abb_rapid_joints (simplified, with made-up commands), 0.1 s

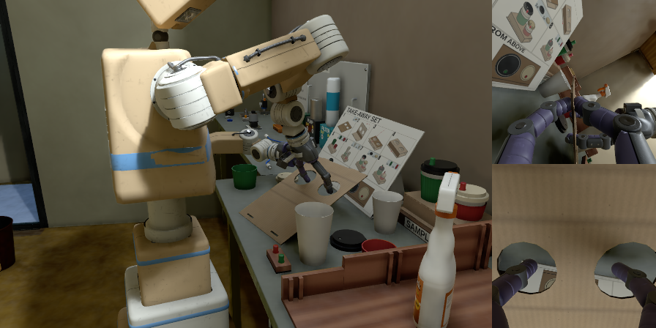R joints 110 -3 -117 105 -62 -15 98, 420 -46 89, 43 7 -90, -16 99 0, 83, tips 0 -49 146, 0 51 146. L joints 23 18 -12 76 -60 22 169, 466 74 123, 35 -93 9, -42 -7 90, 0, tips 0 5 145, 0 -8 146. Torso joints 476. Base. Camera -100 -984 487, 30 90 -30, 95 -32 -2
T_ROB_R: MoveAbsJ [110.5,-3.4,-117.2,105.3,-61.8,-14.8,98.2], v10, fine, tool0;
T_ROB_R: g_MoveTo 83.2;
T_ROB_R: Set_thumb [0.0,-49.3,145.7];
T_ROB_R: Set_index [0.0,50.6,146.5];
T_ROB_L: MoveAbsJ [22.7,18.5,-12.4,76.1,-59.9,22.1,169.0], v10, fine, tool0;
T_ROB_L: g_MoveTo 0.0;
T_ROB_L: Set_thumb [0.0,5.3,145.1];
T_ROB_L: Set_index [0.0,-7.5,145.6];
Set_torso [475.6];
Set_base [0.0,0.0,0.0];

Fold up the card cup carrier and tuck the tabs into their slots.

T_ROB_R: g_MoveTo 84.8;
T_ROB_R: Set_thumb [0.0,-51.1,145.8];
T_ROB_R: Set_index [0.0,50.7,146.7];
T_ROB_L: MoveAbsJ [22.8,18.6,-12.6,75.8,-59.8,22.6,168.0], v20, fine, tool0;
T_ROB_L: Set_thumb [0.0,-15.9,131.7];
T_ROB_L: Set_index [0.0,25.4,124.8];
